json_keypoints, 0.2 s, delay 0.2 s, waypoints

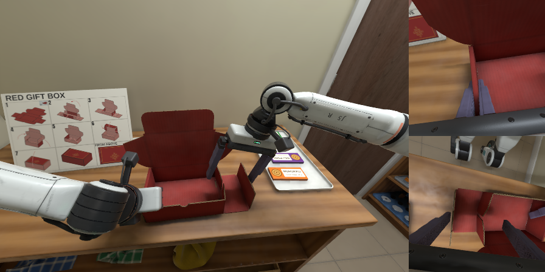R 452 -135 82, 1 29 -96, 2 96 29, 128. L 450 118 24, 58 -1 -82, -2 -100 0, 9. Base. Camera 157 -12 448, 81 -11 -57, -14 -99 0
{"right": {"points": [451.3, -170.3, 196.5, 450.7, -206.2, 60.2, 454.3, -64.6, 103.2]}, "left": {"points": [381.3, 120.1, 122.2, 450.2, 104.0, 24.2, 450.8, 132.9, 24.2]}, "base": [0.0, 0.0, 0.000]}

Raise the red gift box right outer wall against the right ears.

{"right": {"points": [452.6, -161.1, 148.1, 451.3, -208.8, 15.4, 454.0, -64.0, 45.9]}, "left": {"points": [380.4, 120.8, 119.4, 449.5, 109.1, 21.4, 450.0, 129.1, 21.5]}, "base": [0.1, -0.2, -0.001]}
